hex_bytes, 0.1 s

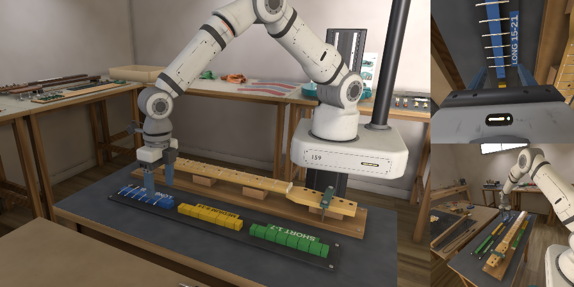R -143 399 746, -1 100 1, 47 0 88, 69. Base. Camera 456, 0 35 94, 100 0 0

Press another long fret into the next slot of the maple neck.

7F97FC84B8008008005EE800800800
